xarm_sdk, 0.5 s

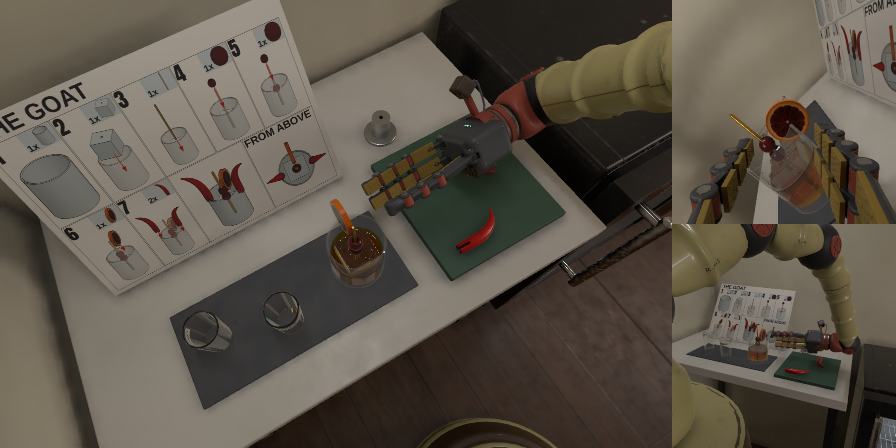R 627 177 90, -33 94 -8, 70 19 -68, 59. Camera 366 274 610, 41 -3 -91, -21 -97 -7
arm.set_servo_cartesian([626.8, 177.2, 89.6, -96.6, -46.5, 24.2])
arm.set_gripper_position(380)

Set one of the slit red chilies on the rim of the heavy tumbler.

arm.set_servo_cartesian([612.4, 108.8, 76.5, -121.3, -49.9, 54.9])
arm.set_gripper_position(188)
